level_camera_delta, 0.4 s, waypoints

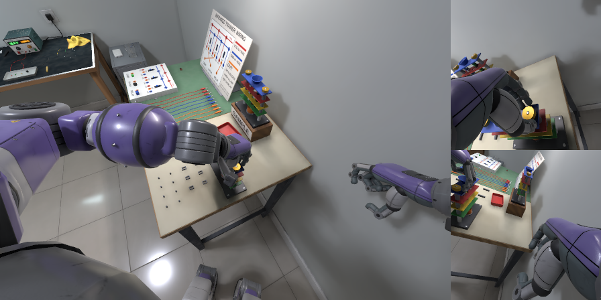R 320 403 153, -17 98 -3, -16 0 99, 30, tips 16 16 107, 16 78 108, 6 44 74, -10 40 66. L 32 434 252, 0 100 0, -68 0 -73, 26, tips 15 -26 124, 23 -68 126, 6 -67 126, -10 -40 66. Base. Camera 605, 0 82 58, 100 0 0

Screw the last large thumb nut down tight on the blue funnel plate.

R500501500500500500501t499500500i500500500m500500499r500500500 L500501500501464500499t500500500i500500500m500502500r500499499 B500500500
